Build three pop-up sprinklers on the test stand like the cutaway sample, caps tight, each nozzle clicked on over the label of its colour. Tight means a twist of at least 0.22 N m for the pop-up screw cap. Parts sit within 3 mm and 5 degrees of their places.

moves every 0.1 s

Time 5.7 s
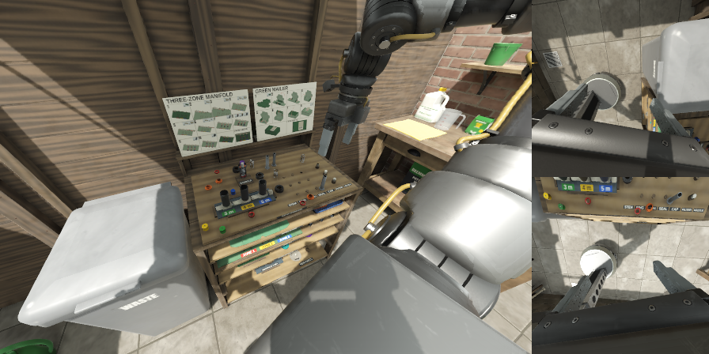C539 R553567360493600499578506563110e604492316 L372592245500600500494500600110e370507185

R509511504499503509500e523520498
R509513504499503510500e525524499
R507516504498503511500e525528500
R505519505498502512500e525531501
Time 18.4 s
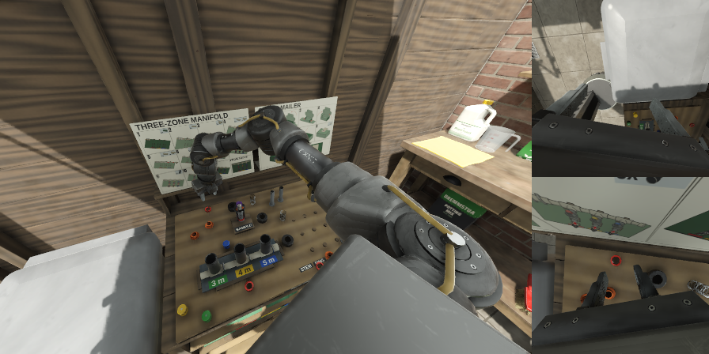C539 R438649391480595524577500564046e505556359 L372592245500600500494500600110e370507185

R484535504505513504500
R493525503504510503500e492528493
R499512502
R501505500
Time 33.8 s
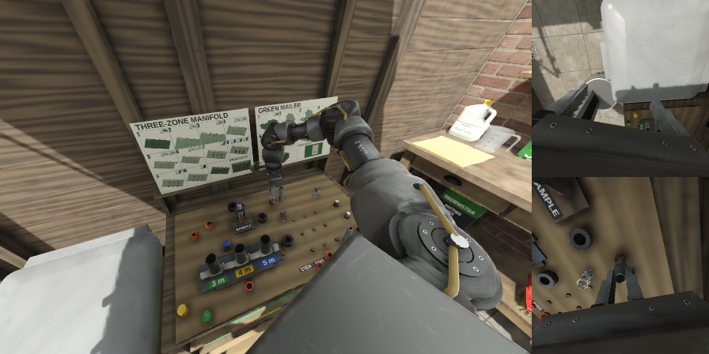C539 R512649399500600500478500598018e557552369 L372592245500600500494500600110e370507185

R489473473500494500500e505481498
R485474463500494500500e503482498
R482476458500495500500e500483498
R481479456499495500500
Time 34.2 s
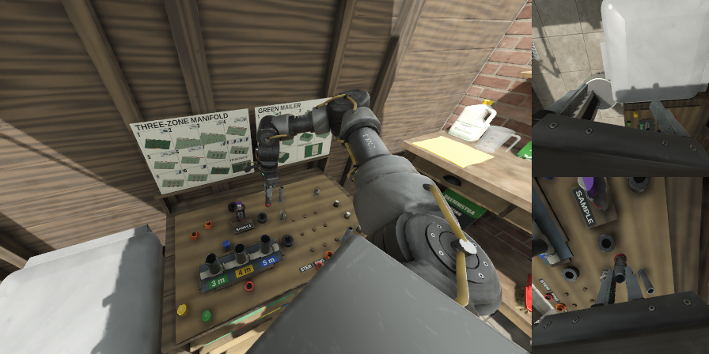C539 R506638385499600501470499595018e559545368 L372592245500600500494500600110e370507185

R481480455499495500500
R482482455499496500500
R482483454499496500500
R481483454500496500500e476477496
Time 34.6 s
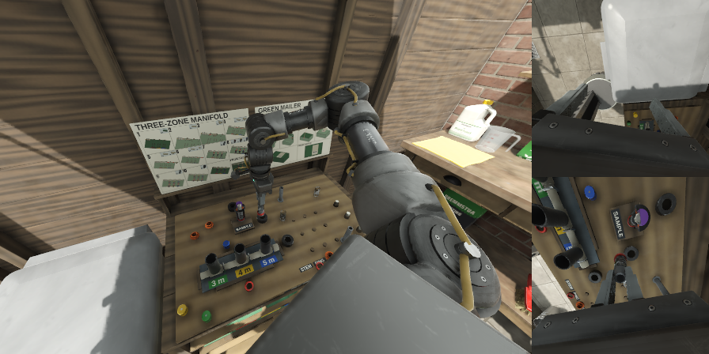C539 R498630366499600500464500593018e555540368 L372592245500600500494500600110e370507185

R480483454500496500500e472474495
R480483454499495499500e471480495
R481484453499495500500e470485494
R481485454499495500500
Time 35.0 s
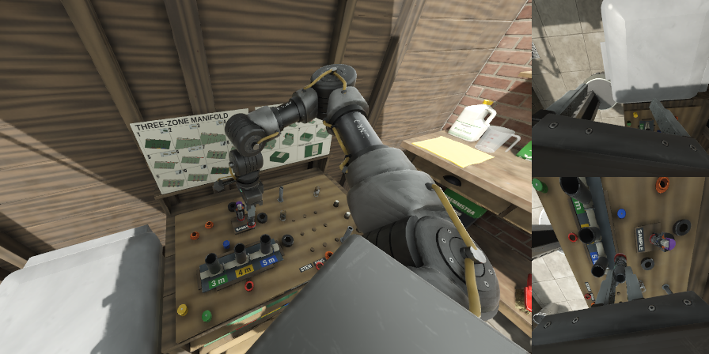C539 R489623346500600500458500591018e542531366 L373592245500600500494500600110e370507185

R482487456499495500500
R483491458499494500500
R487496468500494500500
R491501480500494500500
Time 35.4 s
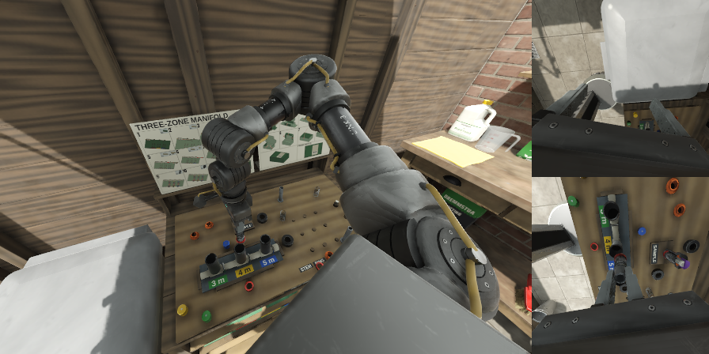C539 R482619330500600500450500587018e528527362 L372592245500600500494500600110e370507185

R496502491
hold
hold
hold
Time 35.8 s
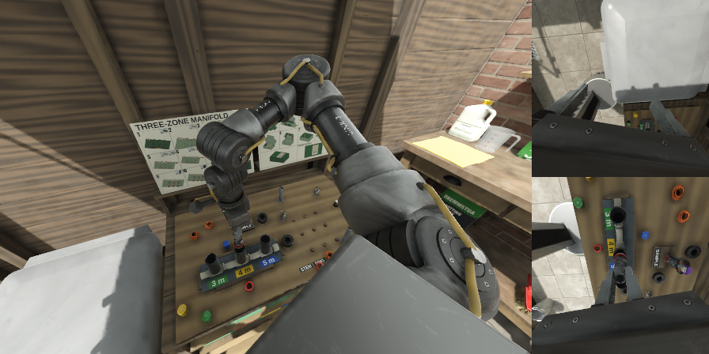C539 R481620327500600500448500585018e526527361 L372592245500600500494500600110e370507185

hold
hold
hold
hold
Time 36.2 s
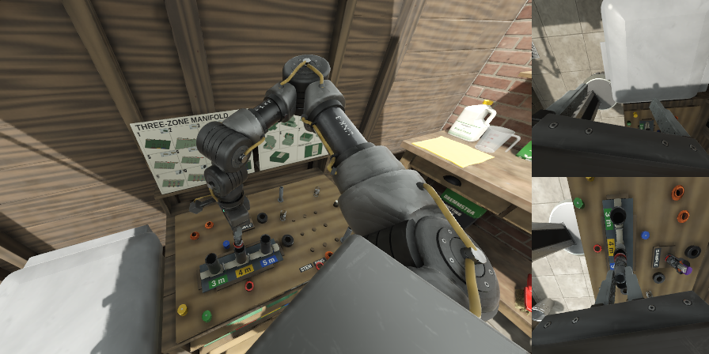C539 R481620327500600500448500585018e526527362 L373592245500600500494500600110e370507185

hold
R500510499
R499519499500499500500
R499522500e492515502
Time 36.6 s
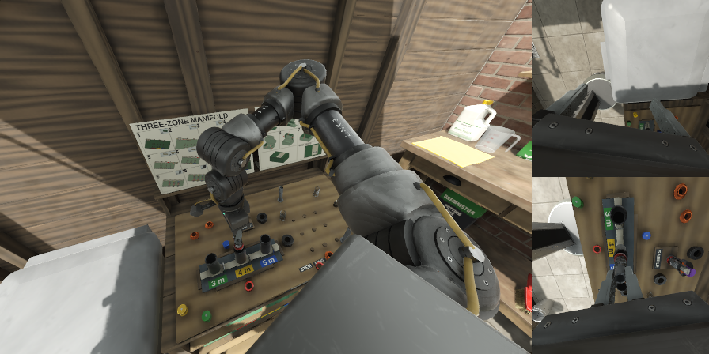C539 R481624327500600500447500585018e524530362 L372592245500600500494500600110e370507185

R500521501e494513502
R501529500
R501536499
R500534500
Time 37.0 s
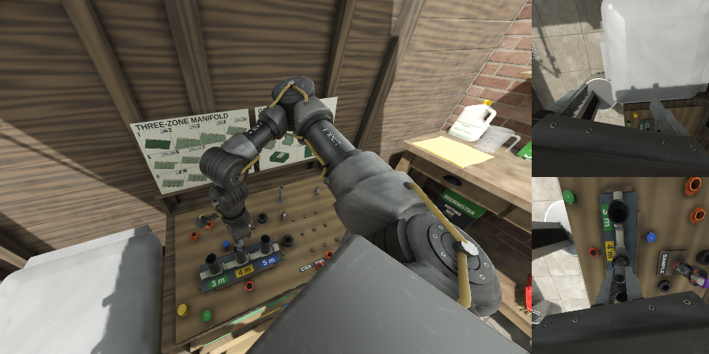C539 R481636327500600500447500585018e521539364 L372592245500600500494500600110e370507185

R500526501
R500515500
hold
R500500499
